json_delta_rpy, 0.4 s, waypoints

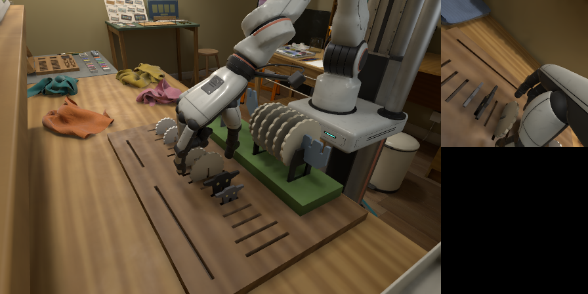R 675 149 72, 0 -10 -99, 100 1 0, 67, tips 21 6 177, 21 127 178, 9 62 105, -14 58 93, -30 56 85. Camera 912 583 405, -45 -72 -52, -86 52 3

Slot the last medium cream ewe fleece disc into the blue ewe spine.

{"arm": {"position": {"x": -0.4, "y": 0.6, "z": -11.9}, "rotation": {"roll": 0.1, "pitch": -0.3, "yaw": 0.0}, "grip": 0.50, "thumb": {"thumb_x": -0.2, "thumb_y": 0.1, "thumb_z": 0.0}, "index": {"index_x": 0.0, "index_y": 0.2, "index_z": 0.0}, "middle": {"middle_x": 0.0, "middle_y": -0.4, "middle_z": 0.2}, "ring": {"ring_x": -0.2, "ring_y": 0.0, "ring_z": -0.7}, "little": {"little_x": 0.6, "little_y": 0.1, "little_z": -0.1}}}
